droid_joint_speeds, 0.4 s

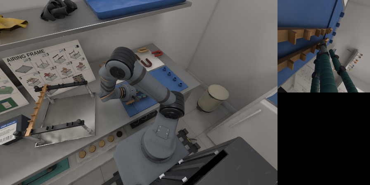R joints 54 -101 41 120 -64 89 -10, 370 -149 58, -1 -87 -49, 87 -26 43, 36. Torso joints 702. Base. Camera 4 132 667, 51 -30 -81, -50 -87 0

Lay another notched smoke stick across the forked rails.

[0.01, -0.01, 0.15, -0.04, 0.03, -0.11, 0.11, 0.72, 0.000, 0.000, 0.000, 0.000]
